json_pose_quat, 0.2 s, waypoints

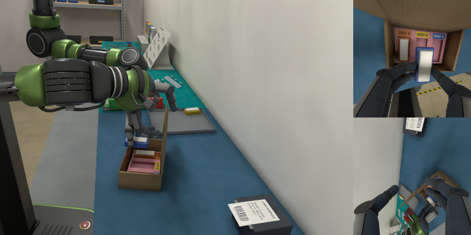R 500 -141 257, 51 43 -74, -57 -48 -67, 54, tips 0 -36 145, 12 35 146, -12 35 146. L 397 28 97, 10 -14 -99, 0 -99 14, 30, tips 0 47 146, 12 0 142, -12 1 142. Base. Camera 551 -701 543, -3 89 -45, 100 7 7
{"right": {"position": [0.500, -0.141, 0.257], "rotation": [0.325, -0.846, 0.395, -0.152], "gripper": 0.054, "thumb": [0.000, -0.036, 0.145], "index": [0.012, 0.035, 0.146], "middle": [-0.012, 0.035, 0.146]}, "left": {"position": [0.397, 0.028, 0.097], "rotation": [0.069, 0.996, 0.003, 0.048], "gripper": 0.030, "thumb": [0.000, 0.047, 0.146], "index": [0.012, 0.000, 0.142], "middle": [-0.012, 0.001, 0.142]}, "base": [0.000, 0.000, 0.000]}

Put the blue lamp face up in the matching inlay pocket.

{"right": {"thumb": [0.000, -0.037, 0.145]}, "left": {"position": [0.408, -0.030, 0.093], "rotation": [0.082, 0.995, -0.023, 0.052], "gripper": 0.015, "thumb": [0.000, 0.038, 0.146], "index": [0.012, 0.005, 0.139], "middle": [-0.012, 0.004, 0.140]}}
